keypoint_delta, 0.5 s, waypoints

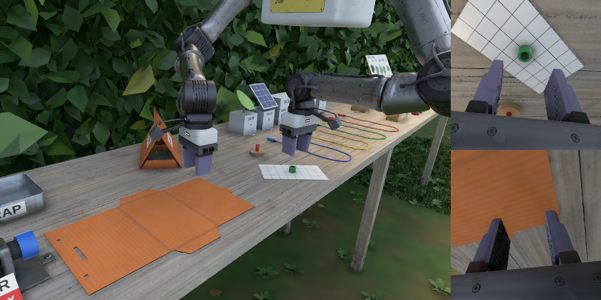R -54 315 710, 0 100 0, -60 0 80, 44. L 213 299 830, 0 100 0, -79 0 -61, 50. Base. Camera 377, 2 35 93, 100 -5 0

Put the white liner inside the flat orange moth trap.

R501503498500499500500499500 L502502503499501501500501499 B500500500
